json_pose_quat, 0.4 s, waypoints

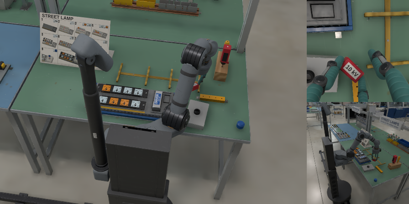R 527 -185 125, 15 14 -98, 75 63 20, 58. Base. Camera -782 -119 1453, 65 7 -76, 15 -99 3
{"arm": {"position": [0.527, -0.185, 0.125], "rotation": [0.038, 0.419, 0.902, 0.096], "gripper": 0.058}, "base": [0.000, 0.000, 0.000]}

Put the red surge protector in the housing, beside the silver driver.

{"arm": {"position": [0.480, -0.092, 0.124], "rotation": [0.000, 0.142, 0.978, 0.153], "gripper": 0.053}, "base": [0.000, 0.001, 0.000]}
